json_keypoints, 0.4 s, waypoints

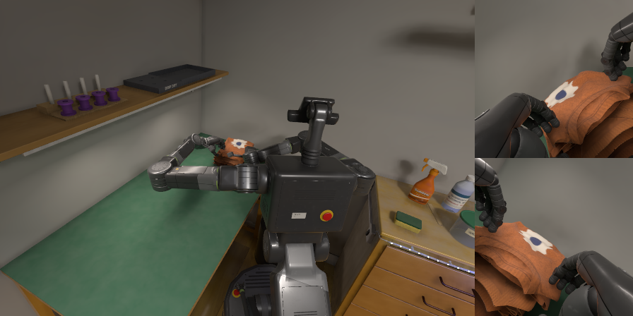R 474 150 78, 48 -3 -87, 85 -21 48, 44, tips 15 18 124, 21 76 125, 4 77 125, -12 77 122, -27 79 109. L 544 298 88, 31 -38 -87, -66 58 -48, 38, tips 15 -22 124, 21 -74 125, 4 -75 125, -12 -75 122, -28 -77 109. Base. Camera -639 358 776, 84 -12 -52, -9 -99 8
{"right": {"points": [416.4, 154.1, 183.4, 447.3, 157.0, 63.2, 501.5, 143.8, 93.7], "thumb": [15.2, 17.8, 124.4], "index": [20.8, 76.3, 125.1], "middle": [3.7, 76.5, 125.2], "ring": [-12.5, 76.6, 121.6], "little": [-27.4, 78.9, 109.2]}, "left": {"points": [506.3, 343.0, 192.3, 524.4, 314.6, 73.6, 562.6, 281.3, 101.5], "thumb": [15.3, -21.5, 123.8], "index": [21.3, -74.1, 125.4], "middle": [4.0, -74.6, 125.3], "ring": [-12.3, -74.7, 121.9], "little": [-27.7, -77.0, 109.1]}, "base": [0.0, 0.0, 0.000]}

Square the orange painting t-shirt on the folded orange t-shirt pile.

{"right": {"points": [416.3, 154.0, 183.1, 448.7, 156.6, 63.8, 499.9, 144.1, 92.5], "thumb": [15.3, 20.8, 124.4], "index": [20.8, 74.3, 125.1], "middle": [3.7, 73.6, 125.2], "ring": [-12.5, 73.6, 121.6], "little": [-27.4, 75.9, 109.2]}, "left": {"points": [506.1, 342.3, 190.2, 524.0, 313.8, 71.5, 562.0, 280.7, 99.0], "thumb": [15.2, -22.0, 124.4], "index": [21.3, -71.1, 125.5], "middle": [3.9, -71.6, 125.3], "ring": [-12.3, -71.7, 121.9], "little": [-27.7, -74.0, 109.1]}}
